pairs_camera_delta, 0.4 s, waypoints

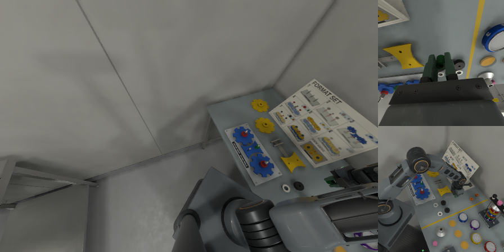R 679 263 597, 0 51 86, 32 81 -49, 18. Base. Camera 1600, 0 -52 -86

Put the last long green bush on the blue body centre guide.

position x=-135 y=-67 z=+32 rotation rx=+0.1 ry=-0.2 rz=+0.2 grip=-10 | base forward=+0 left=+0 turn_left=+0.0
